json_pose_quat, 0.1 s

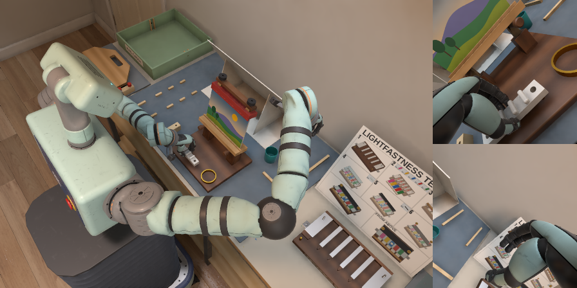R 559 -293 357, -11 -3 -99, 99 -7 -11, 40, tips 12 13 105, 18 66 105, 4 66 105. L 358 48 56, 1 -2 -100, -100 1 -1, 19, tips 14 -24 104, 18 -55 105, 3 -55 105. Base. Camera -46 -626 1192, 37 45 -81, 78 -62 1
{"right": {"position": [0.559, -0.293, 0.357], "rotation": [0.027, -0.729, -0.682, 0.053], "gripper": 0.040, "thumb": [0.012, 0.013, 0.105], "index": [0.018, 0.066, 0.105], "middle": [0.004, 0.066, 0.105]}, "left": {"position": [0.358, 0.048, 0.056], "rotation": [0.004, 0.705, -0.709, 0.014], "gripper": 0.019, "thumb": [0.014, -0.024, 0.104], "index": [0.018, -0.055, 0.105], "middle": [0.003, -0.055, 0.105]}, "base": [0.000, 0.000, 0.000]}

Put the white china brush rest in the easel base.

{"right": {"gripper": 0.041, "thumb": [0.013, 0.013, 0.105]}, "left": {"position": [0.358, 0.047, 0.050], "gripper": 0.003, "thumb": [0.015, -0.042, 0.098], "index": [0.017, -0.042, 0.101], "middle": [0.003, -0.049, 0.103]}}
